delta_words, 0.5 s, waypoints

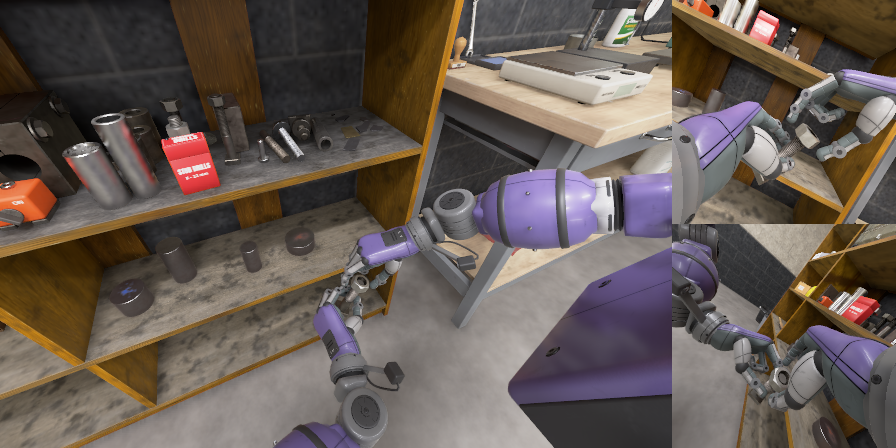R 49 452 328, -37 93 -4, -91 -37 -17, 32, tips 15 14 125, 15 79 125, 6 43 74, -10 40 66. L 31 499 326, 37 33 87, 81 35 -48, 12, tips 15 -32 123, 24 -59 125, 5 -59 125, -10 -43 56. Head -36 42. Camera 1083, 0 67 74, 100 0 0

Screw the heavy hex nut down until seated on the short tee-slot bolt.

R right 2 down 1 tipaway 24 ccw 61 tipleft 2 open 1t500500500i500500500m501500500r500500500 L up 1 close 12t504475489i497513495m500510495r500500500
